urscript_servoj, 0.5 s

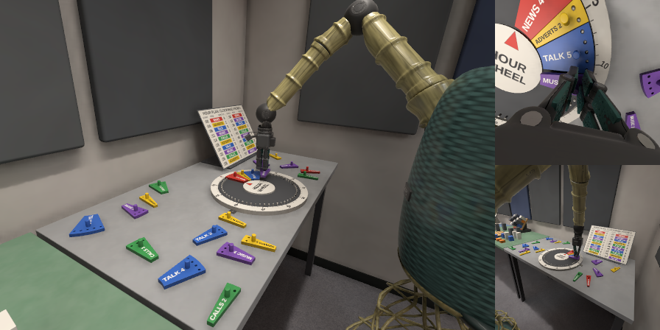R joints 142 25 5 110 -39 -38 12, 690 -346 52, 0 1 -100, 15 -99 -1, 11. Torso joints 559. Camera 353 644 417, 36 -87 -33, -92 -40 5
servoj([2.4839, 0.4386, 0.0871, 1.9229, -0.6755, -0.6563, 0.2075])
rq_move(231)
set_torso([0.559])

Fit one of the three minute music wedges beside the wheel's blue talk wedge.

servoj([2.4691, 0.4259, 0.0755, 1.9243, -0.6630, -0.6305, 0.2438])
rq_move(255)
